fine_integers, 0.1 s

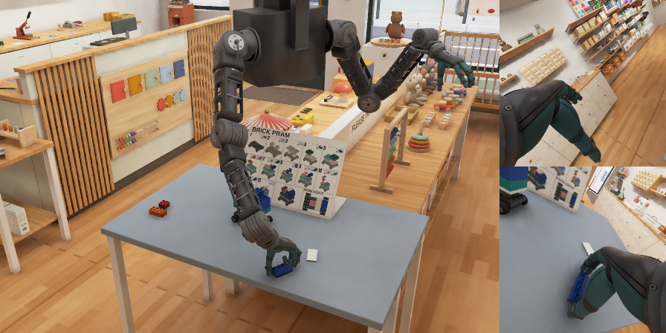R 506 -344 19, -2 -1 -100, -4 100 -1, 78, tips 15 0 125, 24 93 125, 6 93 125, -10 40 66. L 449 437 466, 34 -1 -94, -94 0 -34, 96, tips 15 12 123, 21 -106 124, 4 -106 125, -13 -107 122. Base. Camera 1546 -1054 959, -78 46 -42, 51 86 -2
50634,-34379,1930,658,-31200,89,7771,1519,26,12458,2355,9307,12537,617,9287,12528,-989,4031,6587,44885,43689,46592,-20334,20367,-3687,9600,1505,1198,12309,2110,-10566,12424,398,-10619,12530,-1255,-10690,12154,0,0,0

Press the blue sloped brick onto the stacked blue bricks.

50665,-34375,1948,664,-31217,114,7772,1526,0,12458,2357,9273,12539,617,9294,12530,-991,4030,6596,44884,43695,46597,-20333,20369,-3689,9600,1503,1198,12309,2112,-10566,12424,398,-10619,12530,-1257,-10691,12154,1,1,-2
